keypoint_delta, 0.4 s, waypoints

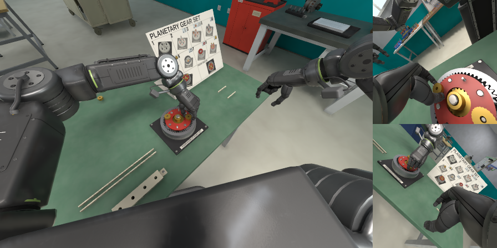R 266 303 294, 0 100 1, -74 -1 67, 25, tips 12 13 105, 12 66 106, 5 36 62, -9 33 55, -18 33 50. L 9 403 295, 0 100 0, -85 0 53, 12, tips 14 -22 105, 13 -55 105, 5 -37 53, -8 -35 48, -18 -34 43. Base. Head -13 57. Camera 484, 0 84 54, 100 0 0

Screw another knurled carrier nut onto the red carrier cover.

R500500499503499498497499504t500500500i500500500m500501500r500500500l500500500 L500500499490499476507499526t500503500i500495500m500500500r500501500l500500500 B500500500 E501500
